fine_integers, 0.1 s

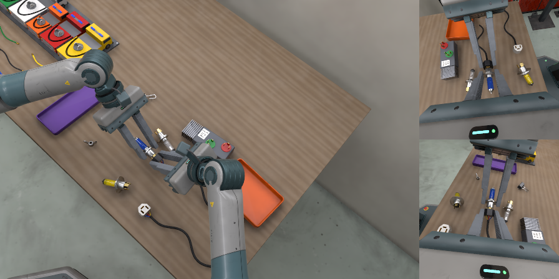R 605 -97 51, 7 71 -70, 100 -9 1, 29. L 610 -53 58, -7 -58 -81, -99 13 0, 33. Camera 269 -357 973, 45 18 -88, 53 -84 10
60548,-9728,5106,-18392,-16918,-7812,2906,61027,-5313,5787,17283,-19700,5591,3282

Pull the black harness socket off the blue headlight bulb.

60604,-10311,5046,-18670,-16782,-7797,0,61152,-4926,5812,17370,-19753,5518,2299
